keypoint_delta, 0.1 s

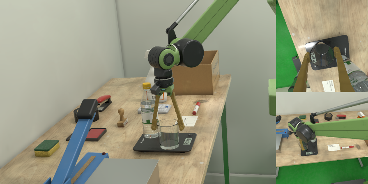R 50 563 1459, 0 100 0, -96 0 27, 86. Camera 1538, -3 28 96, 99 10 0

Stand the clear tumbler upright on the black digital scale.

R500501500510500497490500503
